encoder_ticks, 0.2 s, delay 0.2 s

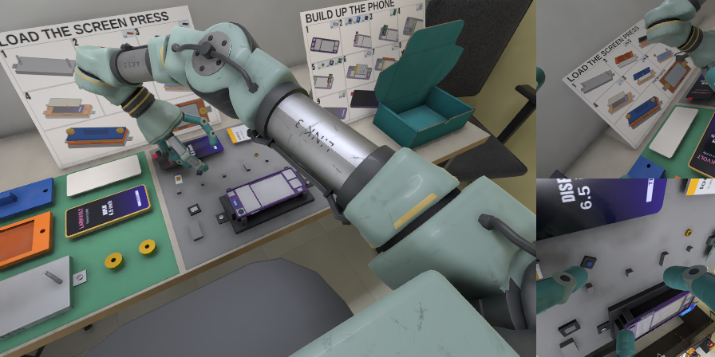R joints 99 -8 -126 41 -117 138 -68, 546 -92 862, -32 -48 -82, -46 -67 58, 74, tips 0 -45 147, 39 22 146, -39 22 146. L joints 22 83 -20 126 -75 11 -115, 503 278 1046, 75 -66 -6, -66 -75 -1, 142, tips 0 82 147, 71 -41 147, -71 -41 147. Torso joints 250. Base. Head -27 49. Camera 95 -33 1283, 58 -30 -76, -45 -89 0
3179,1956,613,2516,721,3622,1280,74,0,-45,147,39,22,146,-39,22,146,2299,2998,1824,3480,1194,2174,745,142,0,82,147,71,-41,147,-71,-41,147,250,0,0,2048,1741,2605

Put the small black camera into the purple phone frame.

3158,1967,628,2527,720,3595,1307,73,0,-45,147,38,22,146,-38,22,147,2299,2998,1824,3480,1194,2174,745,142,0,82,147,71,-41,147,-71,-41,147,250,0,0,2048,1741,2605
